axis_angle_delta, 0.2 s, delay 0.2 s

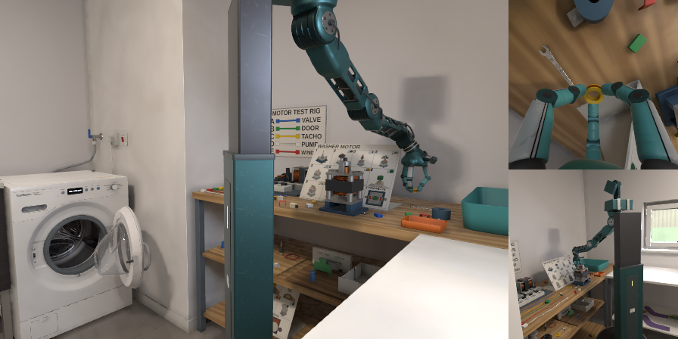R 608 217 92, 0 0 -100, -92 40 0, 26, tips 0 -21 152, 20 12 152, -17 10 152. Base. Camera -283 -900 296, 20 97 -10, 98 -20 0

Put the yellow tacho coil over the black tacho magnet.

position: 0.0 0.0 2.8; gripper: 1.1; thumb: 0.0 0.6 -0.2; index: -0.8 -0.6 -0.4; middle: 0.7 -0.4 -0.3
base: 0.0 0.0 0.0
